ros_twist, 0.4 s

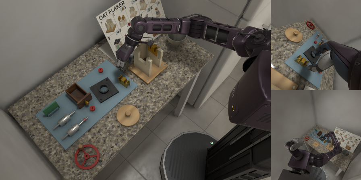R 561 -186 158, 4 -2 -100, 45 89 0, 41, tips 12 13 105, 19 66 105, 5 66 105, -9 34 55, -18 33 50. Base. Camera 367 410 1001, 12 -48 -87, -97 -24 0

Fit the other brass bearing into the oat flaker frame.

twist: {linear: {x: 0.025, y: 0.034, z: -0.123}, angular: {x: 0.04, y: 0.10, z: 0.04}}
gripper: {position: 0.041}
thumb: {thumb_x: 0.000, thumb_y: 0.000, thumb_z: 0.000}
index: {index_x: 0.000, index_y: 0.000, index_z: 0.000}
middle: {middle_x: 0.000, middle_y: 0.000, middle_z: 0.000}
ring: {ring_x: 0.000, ring_y: 0.000, ring_z: 0.000}
little: {little_x: 0.000, little_y: 0.000, little_z: 0.000}
cmd_vel: {linear: {x: 0.000, y: 0.000}, angular: {z: 0.000}}
